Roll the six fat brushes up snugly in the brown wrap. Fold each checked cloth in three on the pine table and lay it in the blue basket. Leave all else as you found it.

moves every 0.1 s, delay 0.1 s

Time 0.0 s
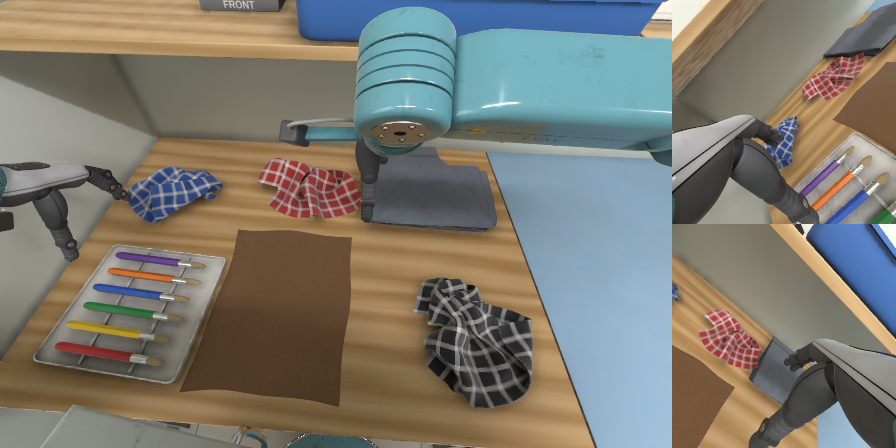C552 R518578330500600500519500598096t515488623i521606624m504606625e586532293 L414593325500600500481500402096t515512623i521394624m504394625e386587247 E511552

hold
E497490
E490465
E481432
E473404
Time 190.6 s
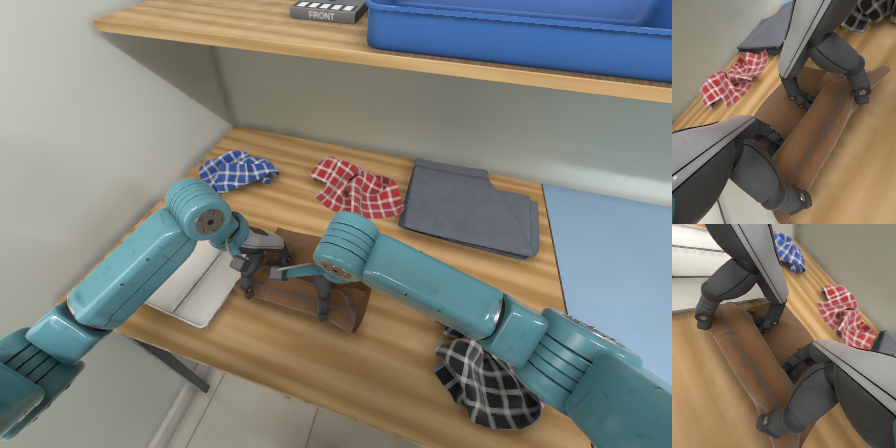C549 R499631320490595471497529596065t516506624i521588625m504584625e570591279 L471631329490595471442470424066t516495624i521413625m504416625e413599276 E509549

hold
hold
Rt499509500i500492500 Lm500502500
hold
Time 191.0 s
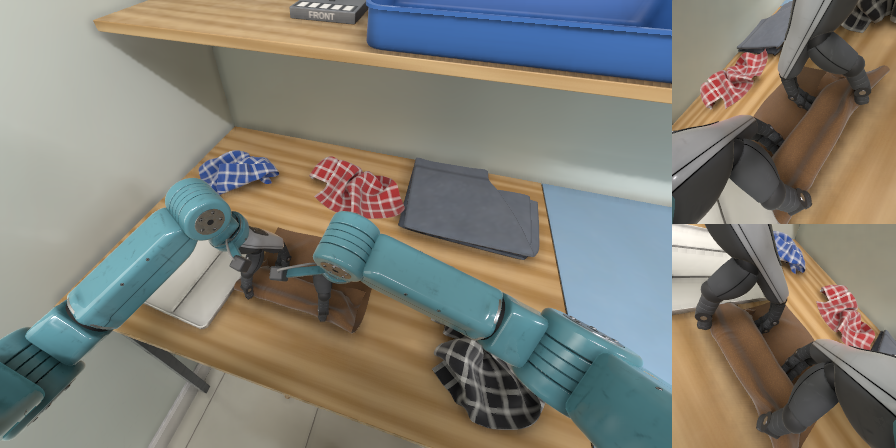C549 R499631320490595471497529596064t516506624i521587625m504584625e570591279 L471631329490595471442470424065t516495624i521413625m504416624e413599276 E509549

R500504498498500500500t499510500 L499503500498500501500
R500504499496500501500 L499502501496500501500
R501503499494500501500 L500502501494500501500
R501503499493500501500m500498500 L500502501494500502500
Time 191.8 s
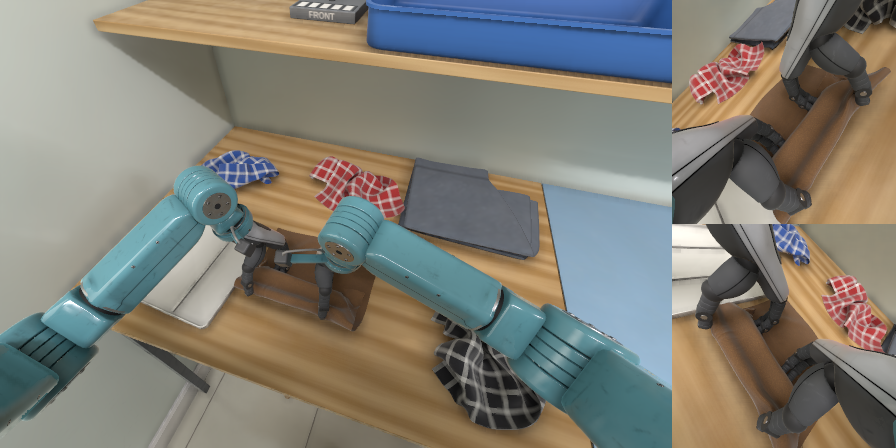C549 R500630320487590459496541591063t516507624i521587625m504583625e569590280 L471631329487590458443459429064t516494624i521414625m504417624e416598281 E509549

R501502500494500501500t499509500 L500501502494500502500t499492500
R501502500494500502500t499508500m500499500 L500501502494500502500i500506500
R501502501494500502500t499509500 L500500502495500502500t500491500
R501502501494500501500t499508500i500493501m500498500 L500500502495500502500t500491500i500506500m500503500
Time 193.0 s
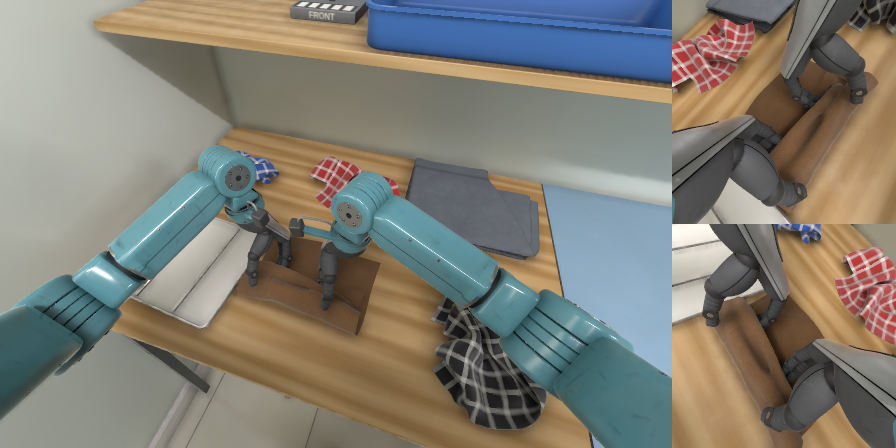C549 R500630321482580442493558581053t515513624i521580625m504581625e567587282 L472630330481580443446443438053t515487625i521419626m504419626e422593291 E509549

Lt500501500
hold
hold
hold
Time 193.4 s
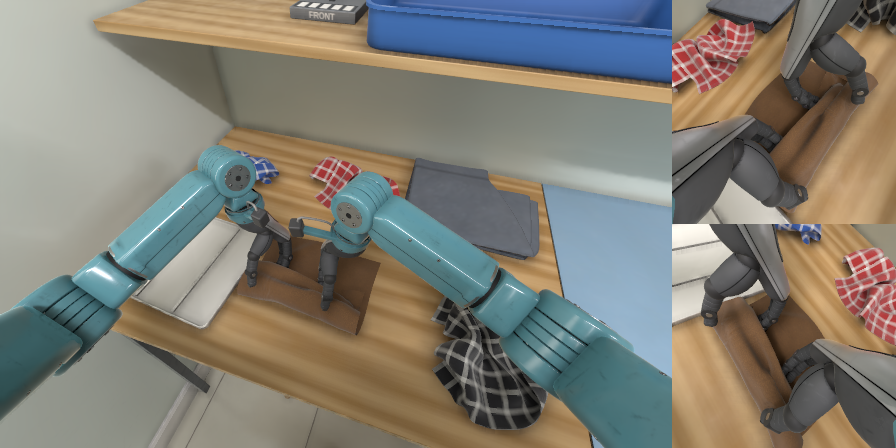C549 R500630321482580442493558582053t515513624i521581625m504581625e567587282 L472630330481580443446443438054t515488625i521419625m504418626e421593290 E509549

hold
hold
hold
hold
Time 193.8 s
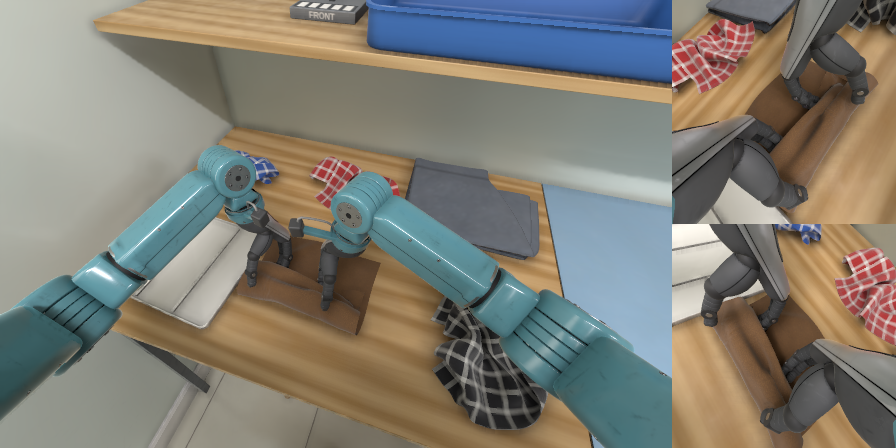C549 R500630321482580442493558582053t515513624i521581625m504581625e567587282 L472630330481580443446443438054t515488625i521419625m504418626e421593290 E509549

hold
hold
hold
hold
hold
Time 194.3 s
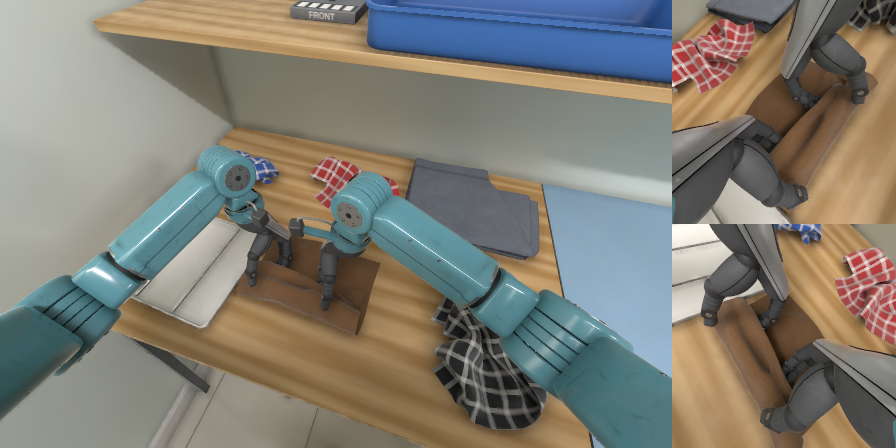C549 R500630321482580442493558582053t515513624i521581625m504581625e567587282 L472630330481580443446443438054t515488625i521419625m504418626e421593290 E509549

hold
hold
hold
hold
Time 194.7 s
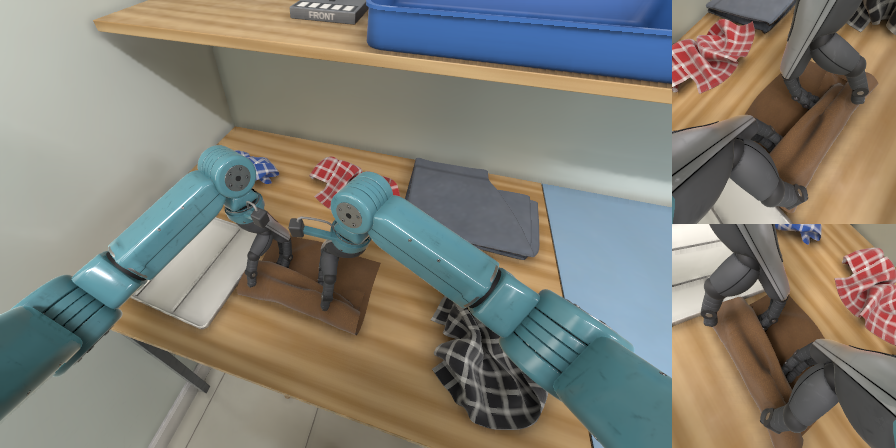C549 R500630321482580442493558582053t515513624i521581625m504581625e567587282 L472630330481580443446443438054t515488625i521419625m504418626e421593290 E509549

hold
hold
hold
hold
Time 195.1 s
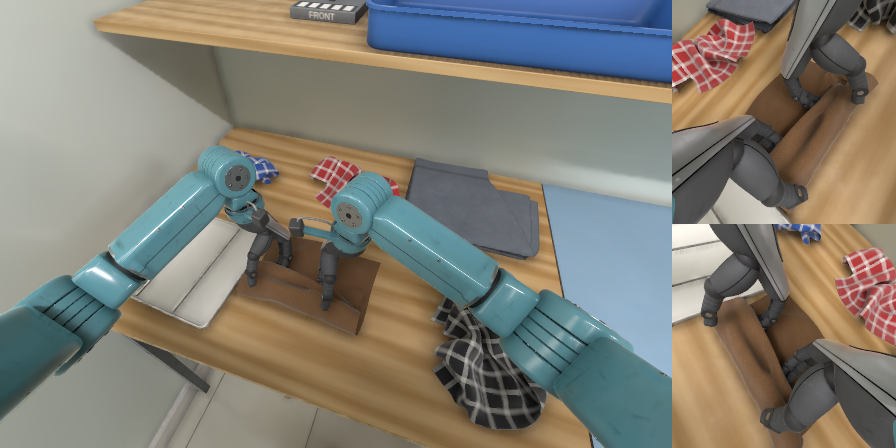C549 R500630321482580442493558582053t515513624i521581625m504581625e567587282 L472630330481580443446443438054t515488625i521419625m504418626e421593290 E509549

hold
hold
hold
hold
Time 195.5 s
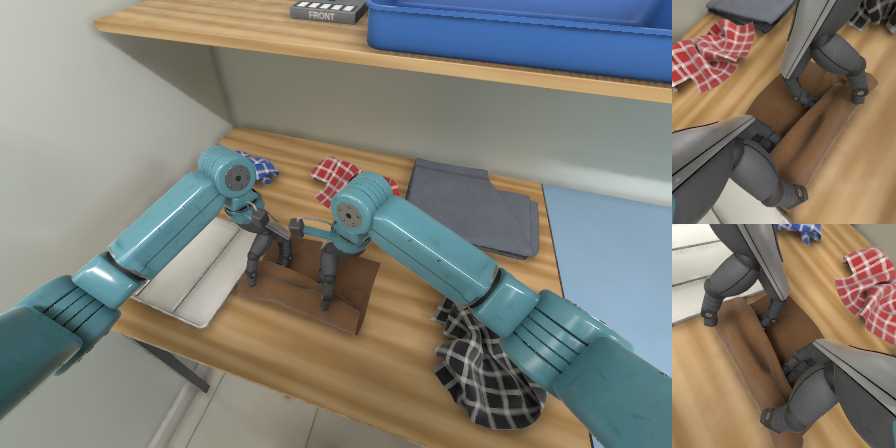C549 R500630321482580442493558582053t515513624i521581625m504581625e567587282 L472630330481580443446443438054t515488625i521419625m504418626e421593290 E509549

hold
hold
hold
hold
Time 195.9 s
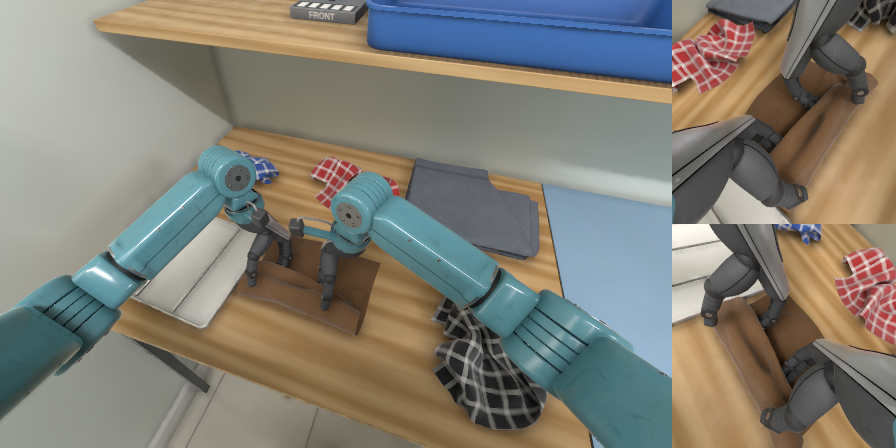C549 R500630321482580442493558582053t515513624i521581625m504581625e567587282 L472630330481580443446443438054t515488625i521419625m504418626e421593290 E509549

hold
hold
R501500502t500503500i500497500m500498500 L501500502t500497500i500503500m500503500
R502499505t500505500i500495500m500495500 L502499505t500495500i500505500m500505500
R502498509501500500500i500495500 L503498509501500500500i500505500m500505500
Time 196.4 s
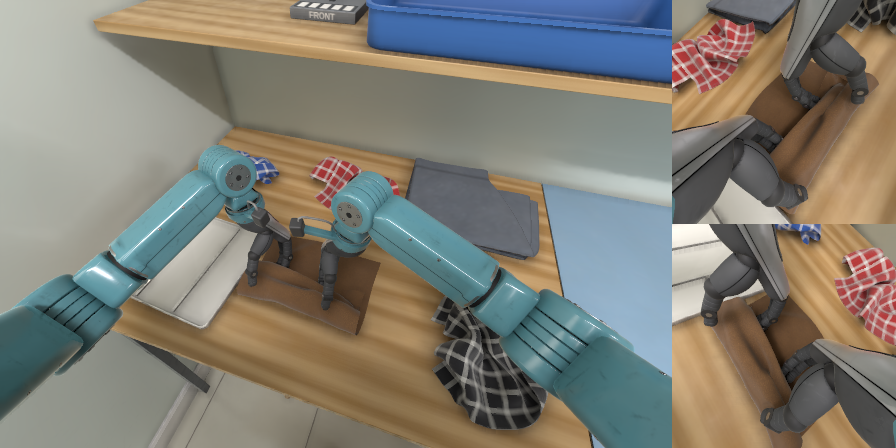C549 R501629322482580442493557582047t516516624i521578625m504578625e567587283 L472629332481580443446443438048t515485625i521423625m504422626e422592291 E509549

R503498512502500500500t500504500i500496500m500495500 L504498511502500500500t500495500i500504500m500505500
R504497514502500499500i500498500m499500500 L504498513502500499500m500501500
R504496514503501499500t500506500i500496500m500499500 L504497513503499499500t501493499i500505499m500503499
R503495512505501499500t499499500i500499500 L503495511505499499500t500499500i500501500m500501500
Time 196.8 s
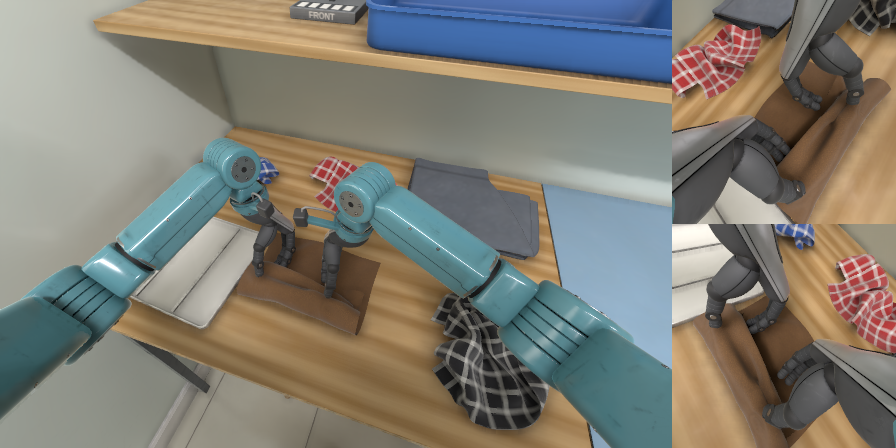C549 R502628327482582445494555583041t516519624i521574625m504576625e566584284 L474628337482582445446445436040t515480625i521426625m504425625e425591294 E509549

R503495508506500499500t500503500i500497500m500498500 L503494508506500498500
R503494506506500498500t500499500i500501500 L502493507506500498500
R502494506506500498500 L502494506506500498500t500501500i500499500
R502494506507500498500 L502494506507500498500
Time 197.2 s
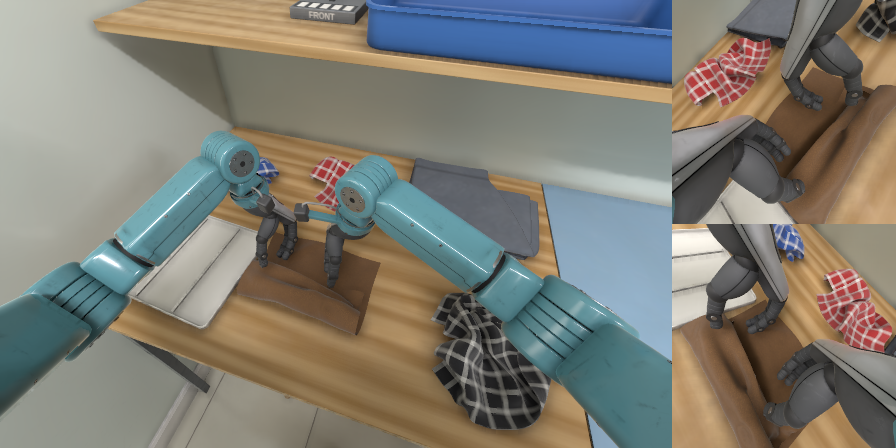C549 R503626331485587453496546588039t515520624i521574625m504574625e568583285 L475626340485587454444454431040t515480625i521426625m504426625e424590294 E509549

R501494505507500498500 L501494505507500498500
R501495505507500498500 L501495504506500498500
R501497504506500498500 L501498504506500498500
R502499504506500498500 L501499504507500498500
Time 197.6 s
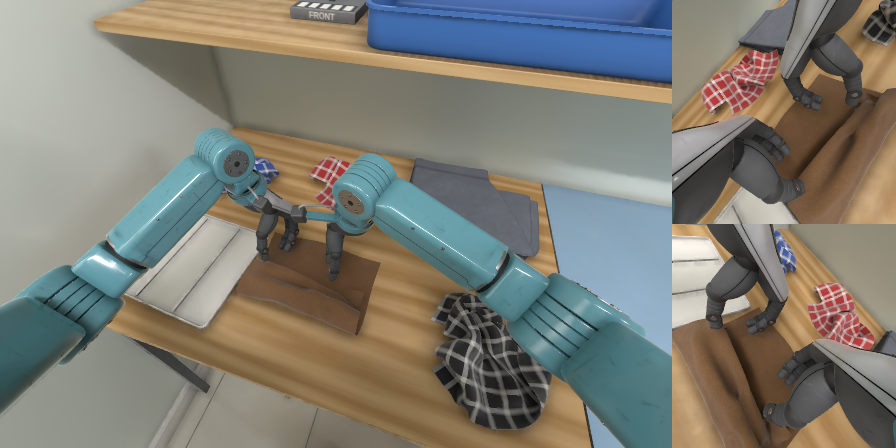C549 R504624333487591461497539592039t515520624i521574625m504574625e569583285 L475624342487591461443461427040t515481625i521426625m504426625e422591292 E509549

R501499503506500498500 L501499503507500498500
R501500502506500498500 L501500502506500498500
R500500502506500498500 L501500502505500498500
R500500502504500498500 L501500502504500498500
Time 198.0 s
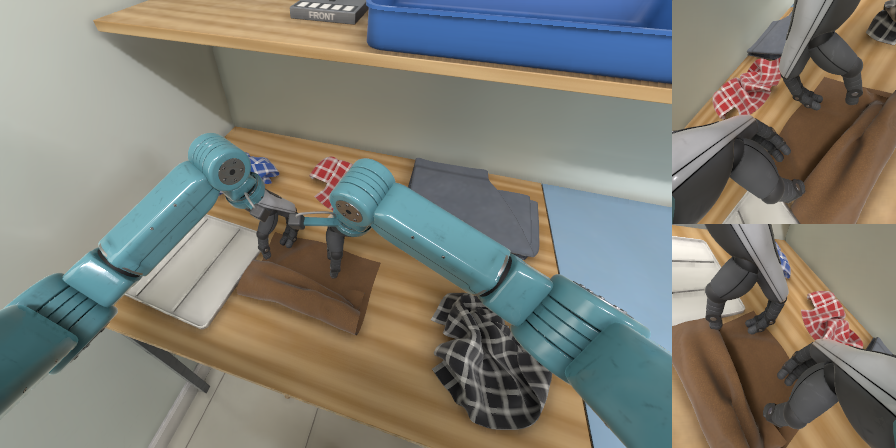C549 R504624335490595471498529596039t515520624i521574625m504574625e570584285 L476624344490595471442470424040t515481625i521426625m504426625e420592290 E509549

R500500501502500499500
hold
hold
hold
R500500500501500500500t500494500i500506500m500506500 L500500500501500500500t500499500i500501500m500501500
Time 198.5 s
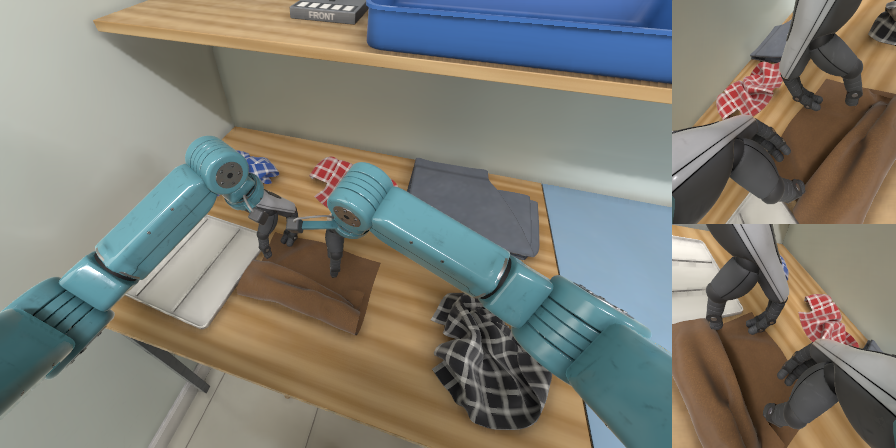C549 R505624335491595472498528596040t515520624i521574625m504574625e570584285 L476624344491595472442472424040t515481625i521426625m504426625e419592290 E509549

R501501500502501500500 L500500501501499499500
R501501501502502500500 L500501501502498498500
R500501501503503501500 L500502502502497497500
R500502501504503501500 L501502502503496497500
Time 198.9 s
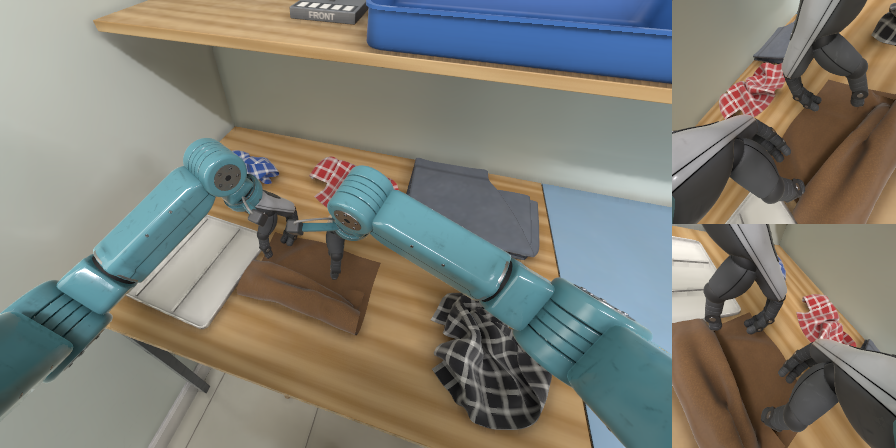C549 R505625335489596475501525597051t515514624i521580625m504580625e571584284 L476625345494596474443475421038t515480625i521427625m504427625e419593288 E509549

R500502501505504501500 L501502501503496497500
R500502501505504501500 L501502502503496496500
R500503501505504501500 L500502502503496496500
R500503501504504501500 L500502502503496496500
